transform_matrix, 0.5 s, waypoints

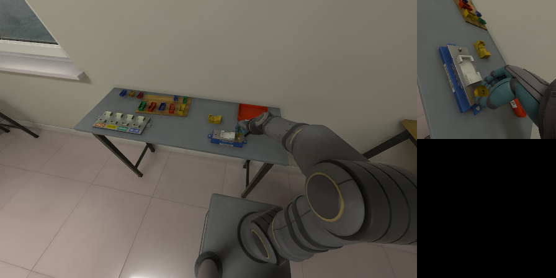R 440 98 49, 0 0 -100, 88 47 0, 23, tips 13 21 104, 20 57 105, 5 57 105. Base. Camera 11 172 576, 58 11 -81, 19 -98 0
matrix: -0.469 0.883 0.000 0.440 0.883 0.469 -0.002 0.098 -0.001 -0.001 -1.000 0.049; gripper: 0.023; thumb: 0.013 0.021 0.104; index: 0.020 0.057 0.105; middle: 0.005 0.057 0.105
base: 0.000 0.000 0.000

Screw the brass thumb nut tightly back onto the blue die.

matrix: -0.225 0.974 -0.002 0.440 0.974 0.225 -0.002 0.098 -0.001 -0.002 -1.000 0.048; gripper: 0.006; thumb: 0.014 0.040 0.099; index: 0.018 0.048 0.103; middle: 0.005 0.046 0.101
